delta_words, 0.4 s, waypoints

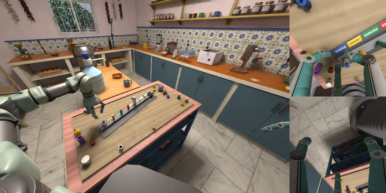R 479 320 142, 0 100 0, -95 0 32, 142, tips 0 -82 147, 71 41 147, -71 41 147. L -317 469 449, 0 100 0, 68 0 73, 41, tips 0 29 147, 25 -14 147, -25 -14 147. Base. Head 19 36. Camera 588, 0 59 81, 100 0 0

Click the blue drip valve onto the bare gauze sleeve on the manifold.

R away 1 L left 90 away 70 ccw 48t500500500i500500500m500500500 B500500500
